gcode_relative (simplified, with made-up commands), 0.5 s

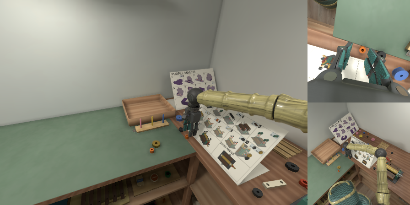R 771 211 69, -1 0 -100, 58 82 -1, 45. Base. Camera 127 50 598, 74 48 -47, 55 -84 0

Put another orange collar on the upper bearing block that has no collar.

G91 G1 X4.3 Y10.7 Z-7.8 A0.0 B-0.2 C0.6 S45.4
